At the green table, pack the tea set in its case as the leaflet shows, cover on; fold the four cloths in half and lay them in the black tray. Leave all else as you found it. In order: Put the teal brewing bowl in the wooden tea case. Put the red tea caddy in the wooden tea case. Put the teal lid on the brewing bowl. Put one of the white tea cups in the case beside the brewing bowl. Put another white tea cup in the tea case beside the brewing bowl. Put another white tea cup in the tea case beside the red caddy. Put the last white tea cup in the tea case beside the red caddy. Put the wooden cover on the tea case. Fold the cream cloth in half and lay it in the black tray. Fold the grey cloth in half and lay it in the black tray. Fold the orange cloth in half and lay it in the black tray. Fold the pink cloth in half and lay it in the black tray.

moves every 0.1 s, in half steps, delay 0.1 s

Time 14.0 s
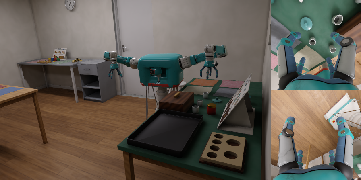C517 R441613750501600500591499457126t500427623i572500623m500572623r428500623e416571817 L641605652499600500456500410100t500557623i557500623m500443623r443500623e683566708

L597522494499468498500
L595522492501468498500
L593526485500466500500
L590528478500466500500
L588530471500466500500e500504494
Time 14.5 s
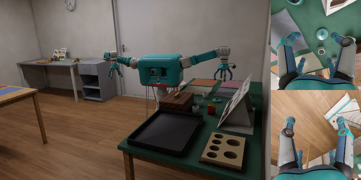C517 R441613750501600500591499457126t500427623i572500623m500572623r428500623e416571817 L667612649500600500486500401100t500557623i557500623m500443623r443500623e687568719

L587534467500466500500e498506485
L582538463498468499500
L582542463499468498500
L580544463501468498500
L575546464500468500500
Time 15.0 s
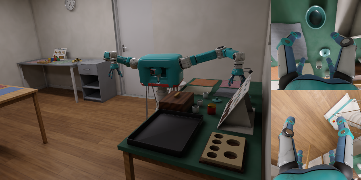C517 R441613750501600500590499457126t500427623i572500623m500572623r428500623e416571817 L691623639500600500518500402100t500557623i557500623m500443623r443500623e685568714

L559538470498474499500
L541524478499482498500
L521510489
L507502498
L502498501498500499500
